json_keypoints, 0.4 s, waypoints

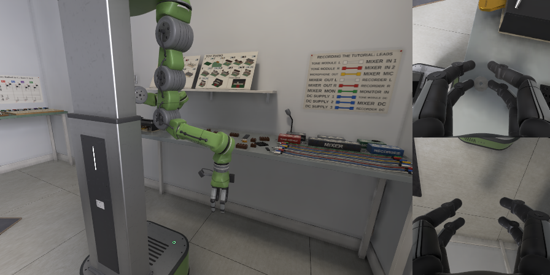R 36 -435 660, 0 0 -100, 98 22 0, 60, tips 18 -38 147, 18 38 147, -18 38 147, -18 -38 147. L 464 179 845, -10 56 -82, 99 17 0, 18, tips 18 17 146, 18 -17 146, -18 -19 147, -18 19 147. Base. Camera -608 -677 1107, 87 42 -24, 44 -90 2
{"right": {"points": [35.6, -435.2, 779.7, -3.2, -443.7, 659.6, 74.9, -426.4, 659.8], "thumb": [18.4, -38.1, 146.6], "index": [18.4, 37.9, 146.8], "middle": [-18.4, 37.9, 146.8], "ring": [-18.4, -37.9, 146.8]}, "left": {"points": [475.7, 111.4, 943.8, 483.0, 182.4, 845.4, 445.2, 175.9, 845.4], "thumb": [18.2, 16.9, 146.4], "index": [18.4, -17.4, 146.5], "middle": [-18.4, -19.5, 147.1], "ring": [-18.4, 19.3, 146.8]}, "base": [0.0, 0.0, 0.000]}

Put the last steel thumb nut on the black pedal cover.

{"right": {"points": [35.5, -435.1, 779.7, -3.3, -443.7, 659.6, 74.8, -426.4, 659.8], "thumb": [18.4, -38.6, 146.6], "index": [18.4, 38.2, 146.8], "middle": [-18.4, 38.2, 146.8], "ring": [-18.4, -38.2, 146.8]}, "left": {"points": [480.3, 136.0, 955.5, 489.7, 206.8, 857.2, 451.3, 201.4, 857.2], "thumb": [18.2, 17.1, 146.4], "index": [18.4, -17.8, 146.6], "middle": [-18.4, -9.9, 143.6], "ring": [-18.4, 9.9, 143.8]}}
